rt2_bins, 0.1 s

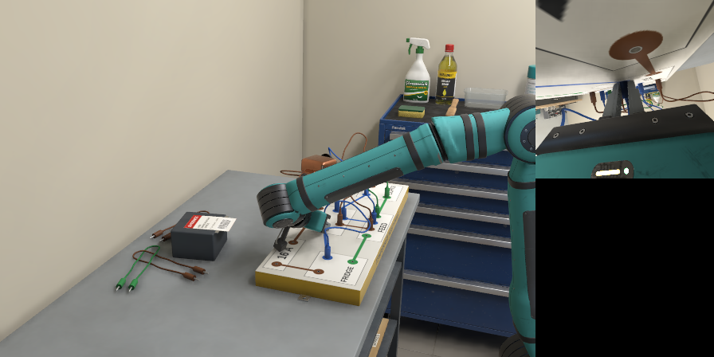R 540 -240 56, -54 -65 -53, 77 -64 0, 13. Base. Camera 721 1123 703, -3 -93 -35, -100 4 -1

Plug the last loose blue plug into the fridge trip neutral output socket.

0 128 128 131 129 128 128 193 128 128 128
